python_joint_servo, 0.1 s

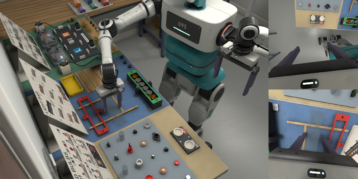R joints 76 21 -85 76 -103 87 -23, 526 -101 852, 0 0 -100, 98 -21 0, 70. L joints 170 82 -126 131 -52 115 -126, 241 339 1142, 0 0 -100, 0 -100 0, 128. Torso joints 381. Base. Camera 1039 650 1908, -46 -52 -72, -73 68 -2
right.servo_j([1.318, 0.367, -1.481, 1.326, -1.798, 1.514, -0.403])
right.gripper.move(0.070)
left.servo_j([2.959, 1.429, -2.193, 2.282, -0.914, 2.012, -2.195])
left.gripper.move(0.128)
torso.move(0.381)
base.move(0.000, 0.000, 0.000)

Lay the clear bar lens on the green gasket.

right.servo_j([1.312, 0.366, -1.484, 1.323, -1.803, 1.505, -0.405])
